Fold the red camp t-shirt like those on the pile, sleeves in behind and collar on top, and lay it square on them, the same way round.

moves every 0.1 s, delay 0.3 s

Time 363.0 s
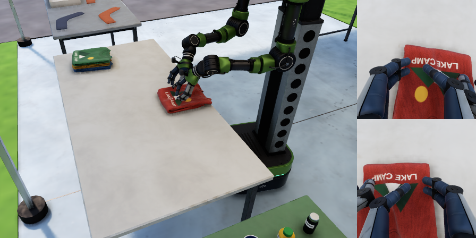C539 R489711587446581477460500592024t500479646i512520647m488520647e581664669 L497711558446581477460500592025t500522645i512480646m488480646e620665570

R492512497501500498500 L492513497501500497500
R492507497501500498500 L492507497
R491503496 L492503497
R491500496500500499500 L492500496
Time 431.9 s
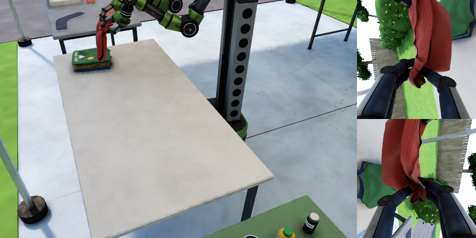C539 R386656675428551452458414472001t500491646i512508648m488510647e486651735 L394655640414550510550586494000t500509645i512494647m488493647e509654646

B507490500
hold
hold
hold
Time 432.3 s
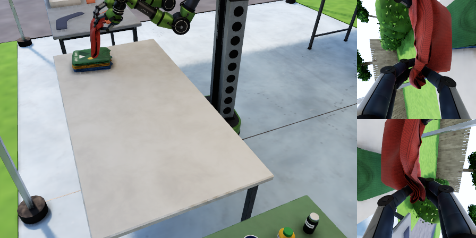C539 R376656684428551452458414472001t500491646i512508648m488510647e476651743 L384655649414550510550586494000t500509645i512494647m488493647e499654654

hold
hold
hold
hold
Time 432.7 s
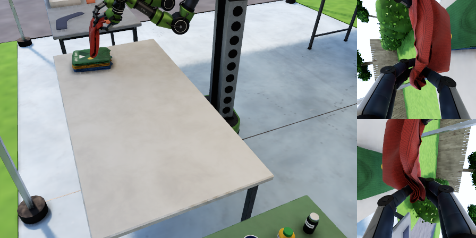C539 R376655684428550452458414472001t500491646i512508648m488510647e475651744 L384655649414550510550587494000t500509645i512494647m488493647e498654655

hold
hold
hold
hold
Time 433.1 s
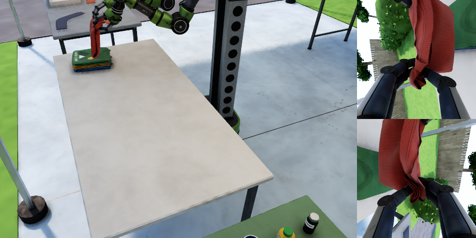C539 R375656684428551452458414472001t500491646i512508648m488510647e475651744 L384655649414550510550587494000t500509645i512494647m488493647e498654655

hold
hold
hold
hold
